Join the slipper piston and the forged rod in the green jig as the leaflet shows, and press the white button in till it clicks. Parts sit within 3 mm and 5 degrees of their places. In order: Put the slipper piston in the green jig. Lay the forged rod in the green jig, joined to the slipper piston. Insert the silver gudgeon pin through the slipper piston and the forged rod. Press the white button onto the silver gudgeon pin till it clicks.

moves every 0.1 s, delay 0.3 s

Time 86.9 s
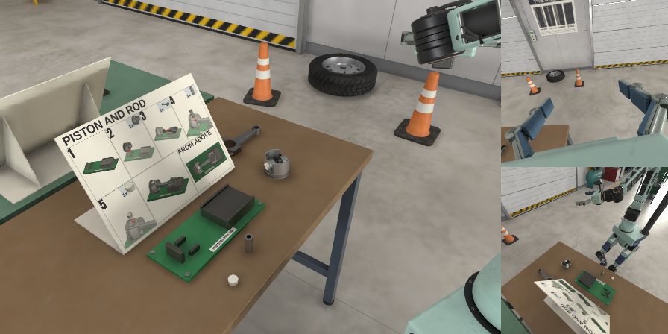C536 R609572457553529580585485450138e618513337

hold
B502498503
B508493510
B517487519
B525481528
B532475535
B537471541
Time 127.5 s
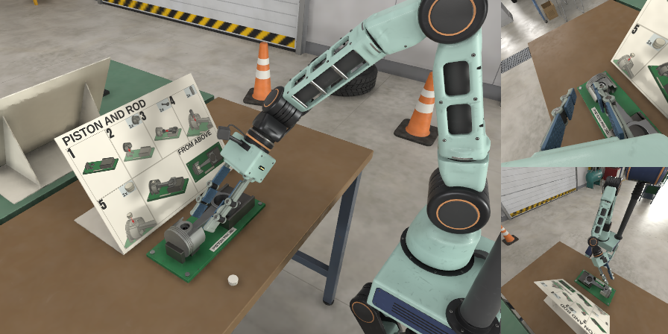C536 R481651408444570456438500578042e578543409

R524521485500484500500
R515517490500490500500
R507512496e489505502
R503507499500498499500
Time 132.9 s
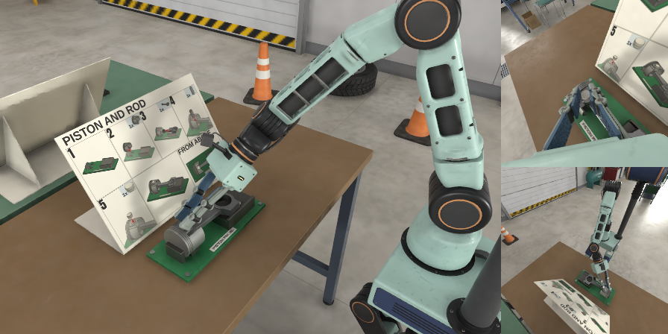C536 R467656414434568468456499590020e570547411

R499507500
R499506500
hold
hold
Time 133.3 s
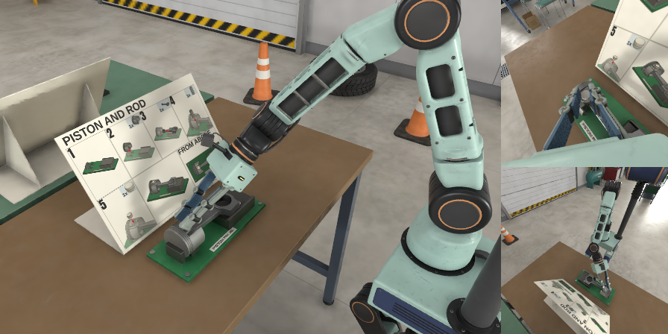C536 R467657414435569468456499590020e570547411

R499501500500500500500
hold
hold
hold
R500500500
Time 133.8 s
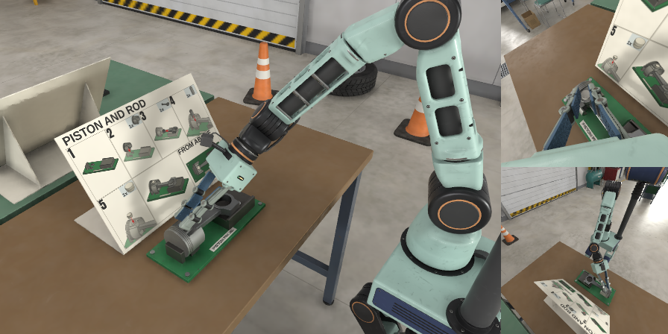C536 R467657414435569469456499590020e570546411

hold
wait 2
R500500500500500500515
R500500500500500500513
hold
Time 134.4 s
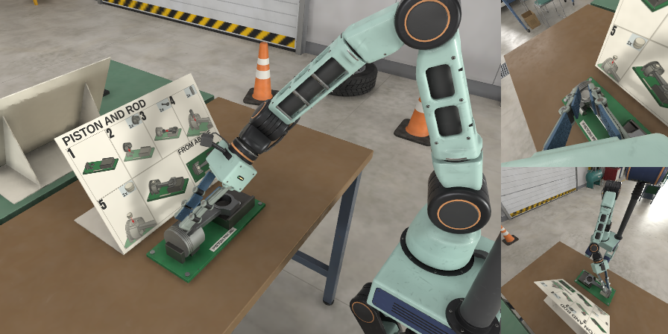C536 R467657414435569469456499590020e570546411

hold
hold
hold
R501493501501500499540
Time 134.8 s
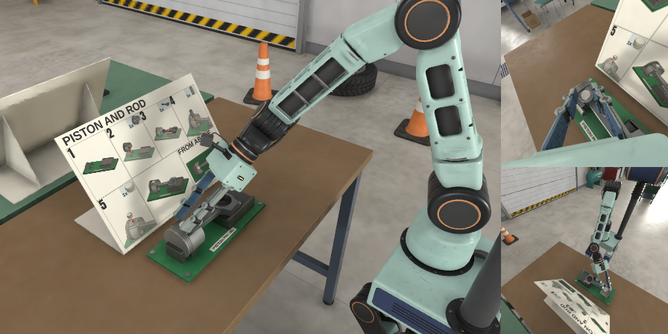C536 R467656414435569469456499590034e570546411

R504484502501500499540
R509471504500500499540
R514463507500500500540
R518460509500500500532
R520464509
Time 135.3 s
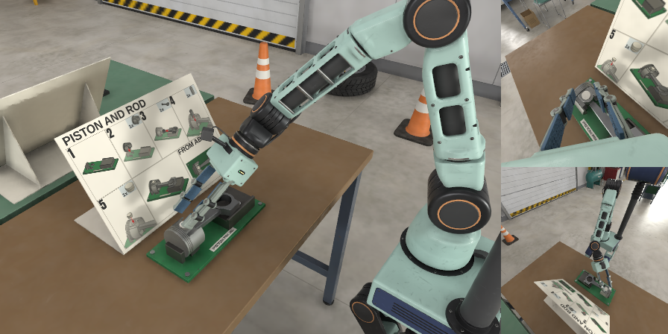C536 R469650415436570469456499590058e576544409

R515473508
R510482506
R505491503
hold
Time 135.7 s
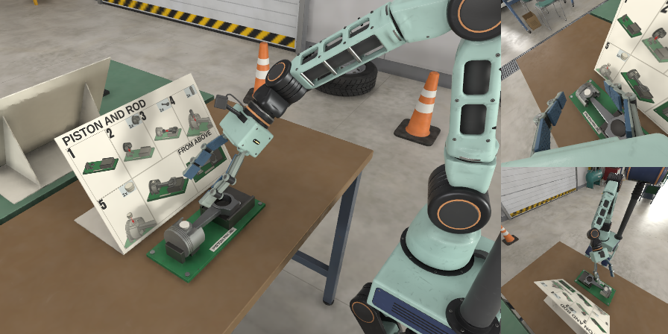C536 R477635418435570470456499590090e587541405

hold
hold
hold
hold
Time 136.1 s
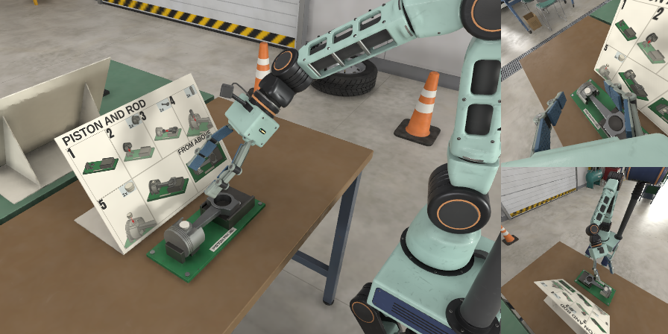C536 R479632419436570469456499590090e591540404

hold
hold
hold
hold
